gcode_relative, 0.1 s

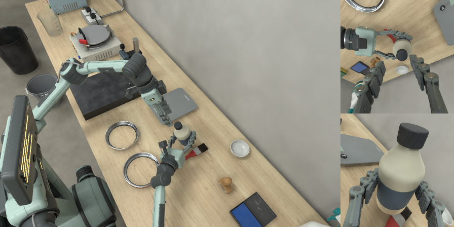R 667 -106 1005, 81 55 -20, 58 -74 34, 64. L 597 -79 1157, 30 -27 -92, 45 89 -11, 52. Camera 344 -497 1823, 32 51 -80, 85 -53 0

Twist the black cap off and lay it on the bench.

T1 G91 G1 X0.0 Y0.0 Z0.0 A0.0 B0.0 C0.0 S50.0
T2 G91 G1 X4.7 Y-1.9 Z-4.8 A1.6 B-0.1 C0.1 S51.8
